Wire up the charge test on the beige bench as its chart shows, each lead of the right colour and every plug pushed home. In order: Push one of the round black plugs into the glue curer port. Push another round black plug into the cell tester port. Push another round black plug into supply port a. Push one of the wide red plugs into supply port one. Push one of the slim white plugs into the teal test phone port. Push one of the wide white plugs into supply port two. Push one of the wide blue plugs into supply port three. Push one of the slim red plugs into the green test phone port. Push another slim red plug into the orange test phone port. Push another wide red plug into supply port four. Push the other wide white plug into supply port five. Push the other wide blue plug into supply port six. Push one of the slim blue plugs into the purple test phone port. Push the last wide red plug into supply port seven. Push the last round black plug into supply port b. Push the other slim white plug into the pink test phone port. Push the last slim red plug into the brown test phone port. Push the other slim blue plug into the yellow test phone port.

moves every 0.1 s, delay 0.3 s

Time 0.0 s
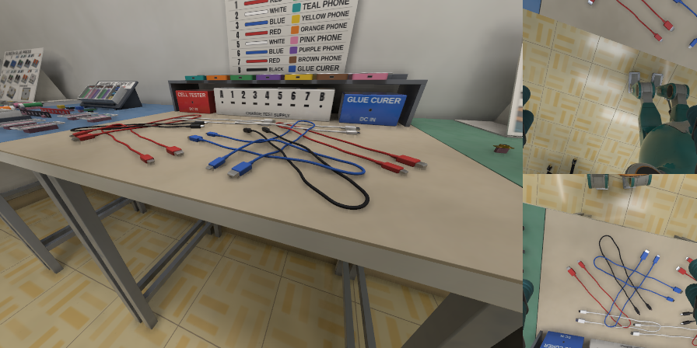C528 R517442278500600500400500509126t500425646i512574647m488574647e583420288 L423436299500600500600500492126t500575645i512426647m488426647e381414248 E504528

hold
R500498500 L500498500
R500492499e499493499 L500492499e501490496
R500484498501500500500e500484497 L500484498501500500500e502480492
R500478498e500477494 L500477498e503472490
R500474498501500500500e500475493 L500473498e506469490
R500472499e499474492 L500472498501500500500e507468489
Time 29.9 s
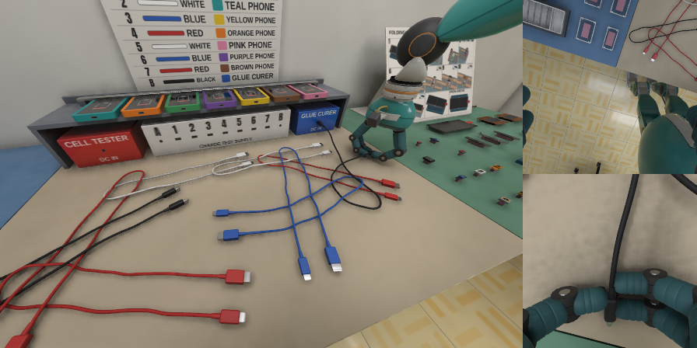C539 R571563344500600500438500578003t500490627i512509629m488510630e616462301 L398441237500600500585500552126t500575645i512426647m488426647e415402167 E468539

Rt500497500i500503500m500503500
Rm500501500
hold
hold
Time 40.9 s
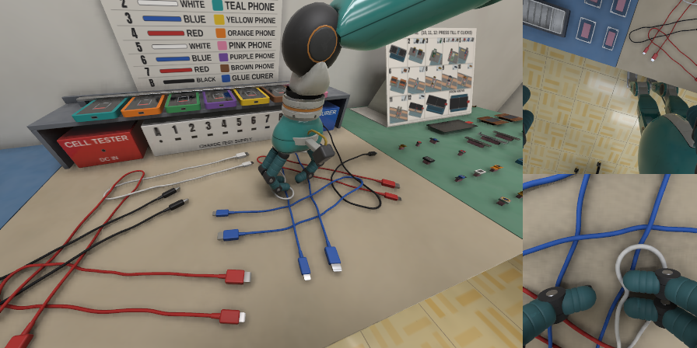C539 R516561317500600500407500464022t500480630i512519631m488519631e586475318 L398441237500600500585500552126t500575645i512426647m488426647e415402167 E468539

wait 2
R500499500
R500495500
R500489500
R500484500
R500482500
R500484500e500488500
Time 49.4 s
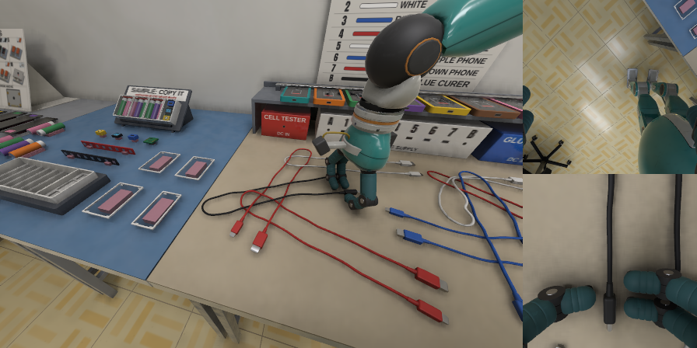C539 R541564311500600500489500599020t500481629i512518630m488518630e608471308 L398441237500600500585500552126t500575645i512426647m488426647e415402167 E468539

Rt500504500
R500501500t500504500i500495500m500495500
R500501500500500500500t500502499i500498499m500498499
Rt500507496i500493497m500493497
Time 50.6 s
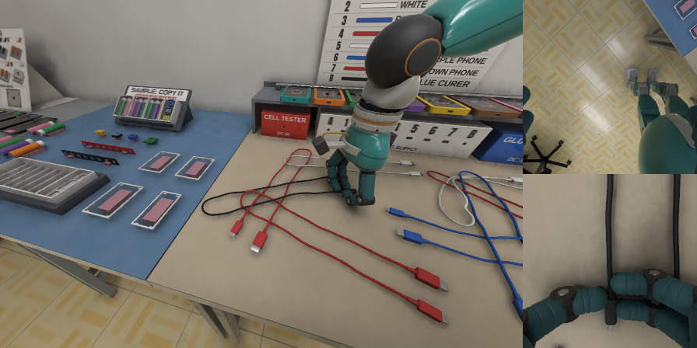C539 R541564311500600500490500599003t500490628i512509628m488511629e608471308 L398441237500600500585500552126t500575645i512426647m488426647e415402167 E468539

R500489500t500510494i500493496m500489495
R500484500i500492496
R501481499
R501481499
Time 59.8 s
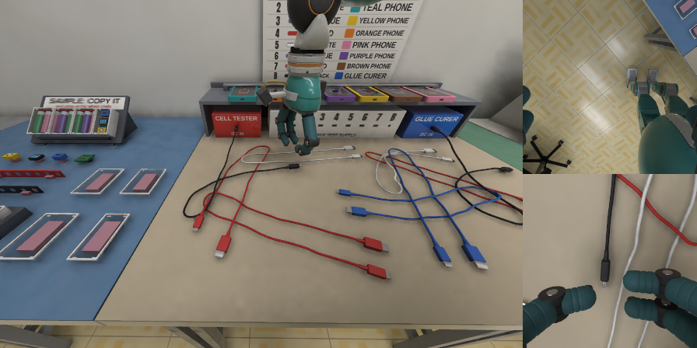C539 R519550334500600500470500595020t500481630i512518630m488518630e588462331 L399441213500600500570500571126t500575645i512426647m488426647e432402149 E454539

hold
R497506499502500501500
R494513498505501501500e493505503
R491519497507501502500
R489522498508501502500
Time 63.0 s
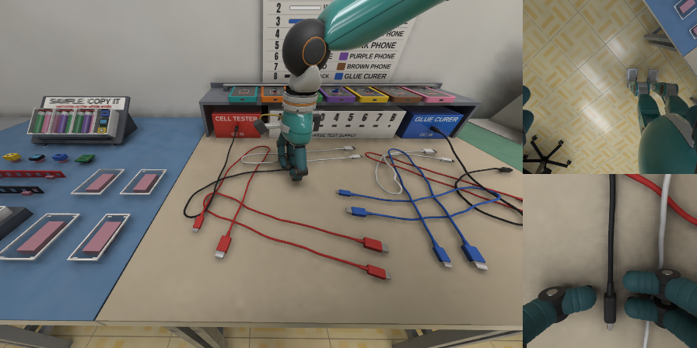C539 R518564331500600500485500599020t500481629i512518630m488518630e584470332 L399441213500600500570500571126t500575645i512426647m488426647e433402149 E454539

hold
Ri500496500
Rt500502499i500498499m500499499
R500501500t500507496i500494497m500494497
Rt500512493i500490495m500491495
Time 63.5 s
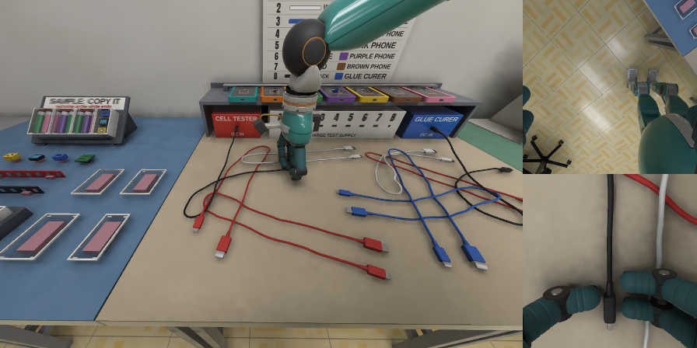C539 R518564331500600500485500599013t500485629i512515630m488515630e584470332 L399441213500600500570500571126t500575645i512426647m488426647e433402149 E454539

Rt500513492i500489495m500489495
Rt500513492i500490495m500489495
Ri500490495
Rm500488494
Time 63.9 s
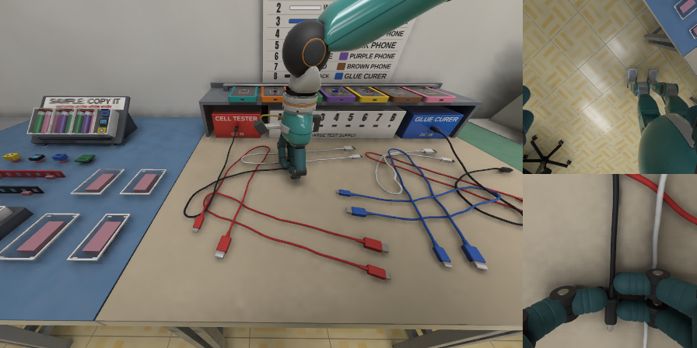C539 R518564331500600500485500599004t500490627i512510628m488512628e584470332 L399441213500600500570500571126t500575645i512426647m488426647e433402149 E454539

R500498500t500513491i500489495m500487494
R500495500t500514491
R500489500
R500483500
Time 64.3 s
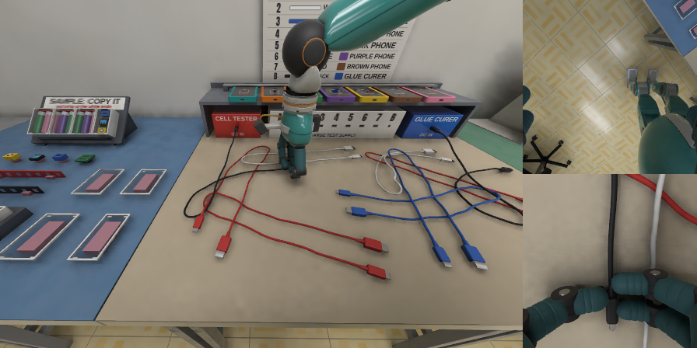C539 R518564331500600500485500599003t500490628i512509628m488512629e584470332 L399441213500600500570500571126t500575645i512426647m488426647e433402149 E454539

R500481500
R500482500
R500484500
R500488500t500515490i500489494m500486493
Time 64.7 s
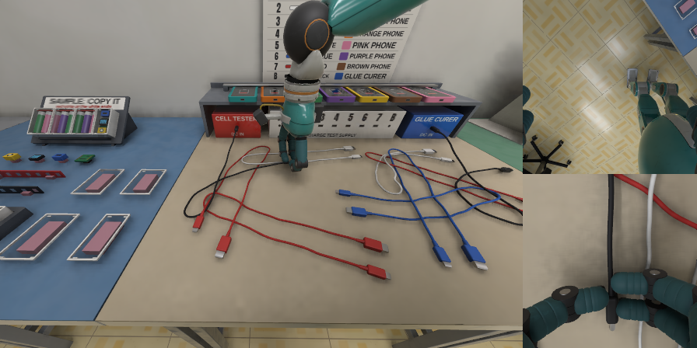C539 R518559331500600500485500599003t500490628i512509629m488512630e585468332 L399441213500600500570500571126t500575645i512426647m488426647e433402149 E454539

R500492500
hold
hold
hold
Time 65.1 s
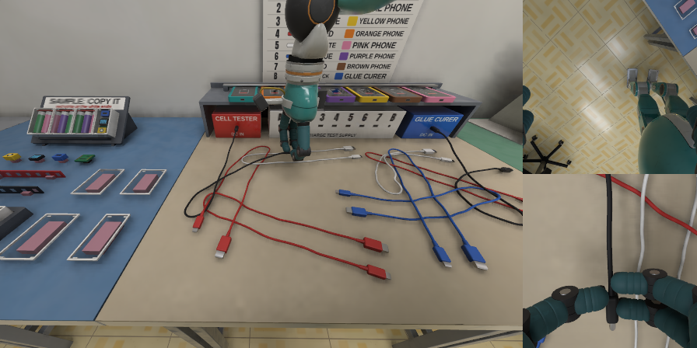C539 R518552331500600500485500599003t500490628i512509629m488512630e587464331 L399441213500600500570500571126t500575645i512426647m488426647e433402149 E454539

hold
hold
hold
hold
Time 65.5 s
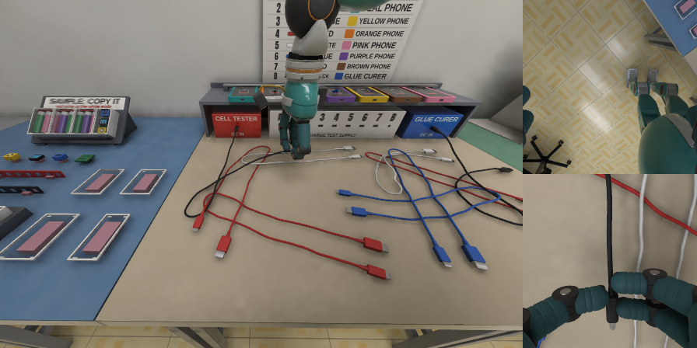C539 R518552331500600500485500599003t500490629i512509629m488512630e587464331 L399441213500600500570500571126t500575645i512426647m488426647e433402149 E454539

hold
hold
hold
hold
hold
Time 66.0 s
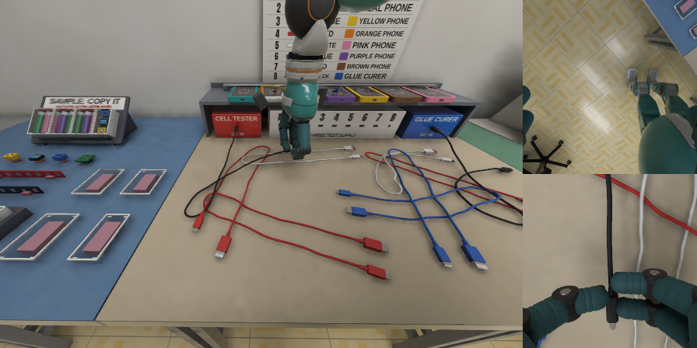C539 R518552331500600500485500599003t500490629i512509629m488512630e587464331 L399441213500600500570500571126t500575645i512426647m488426647e433402149 E454539

hold
hold
hold
hold
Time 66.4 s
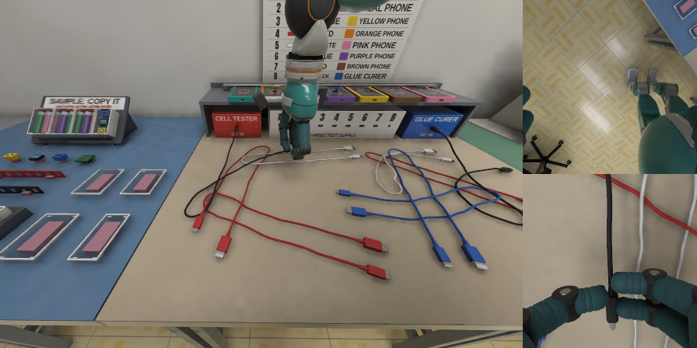C539 R518552331500600500485500599003t500490629i512509629m488512630e587464331 L399441213500600500570500571126t500575645i512426647m488426647e433402149 E454539

hold
hold
R499499502500495499500
R499497505500487499500
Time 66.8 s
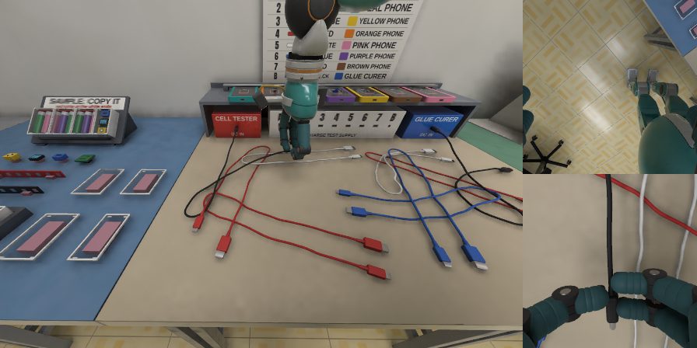C539 R518552331500600500485500599003t500490629i512509629m488512630e587464331 L399441213500600500570500571126t500575645i512426647m488426647e433402149 E454539

R498495509500478500500
R497494512500470500500
R497494515500463499500e496495502
R497495516500459499500e495495502
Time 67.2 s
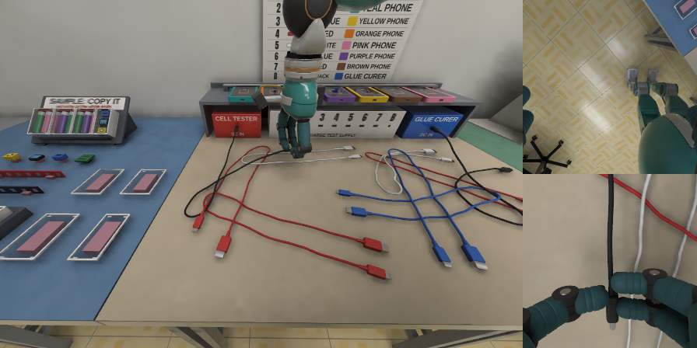C539 R517551332501600500476500597003t500490629i512509629m488512630e586464331 L399441213500600500570500571126t500575645i512426647m488426647e433402149 E454539

R496497517501457500500e496498501
R496497517501457500500e496499501
R497499515500461499500
R498501515500465499500
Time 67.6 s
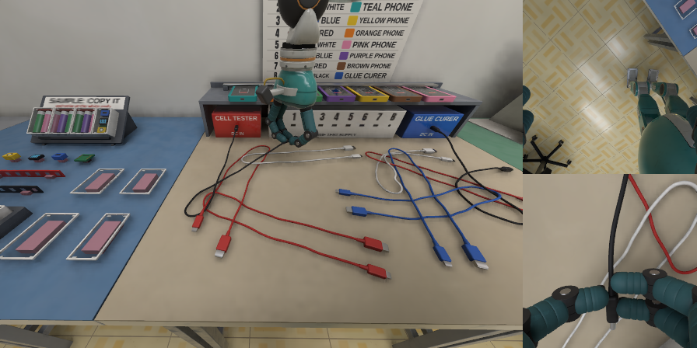C539 R516549338502600500431501572003t500490629i512509629m488512630e585462332 L399441213500600500570500571126t500575645i512426647m488426647e432402149 E454539

R497502517501472500500
R498505520501479501500
R499510525500487500500
R500513528500494500500
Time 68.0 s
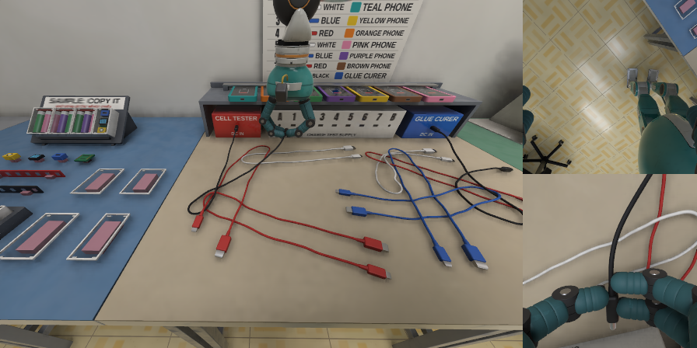C539 R515548345501600502402501521003t500490629i512509629m488512630e583462332 L399441213500600500570500571126t500575645i512426647m488426647e432402149 E454539

R500512523
R500508516
R500504508
R500501503
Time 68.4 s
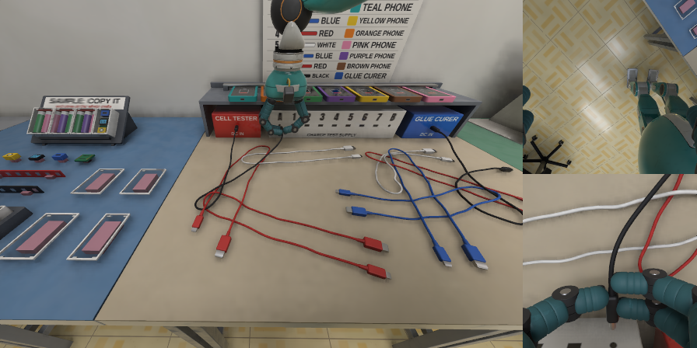C539 R515552356501600502400501500003t500490629i512509629m488512630e581465333 L399441213500600500570500571126t500575645i512426647m488426647e432402149 E454539

hold
hold
hold
R501499503499499500500
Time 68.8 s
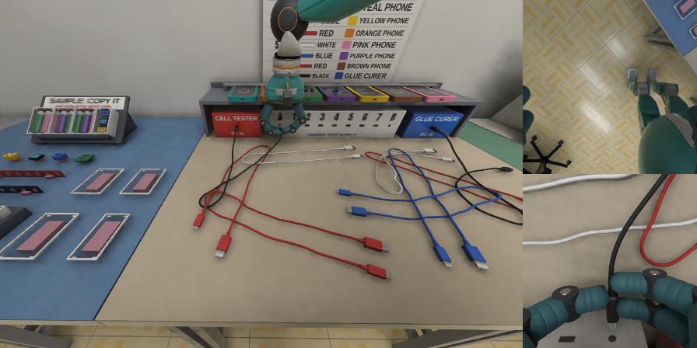C539 R515554360501600503400501499003t500490629i512509629m488512630e579467334 L399441213500600500570500571126t500575645i512426647m488426647e432402149 E454539

R501498505
R500499505499500501500
R500500504
R500501504
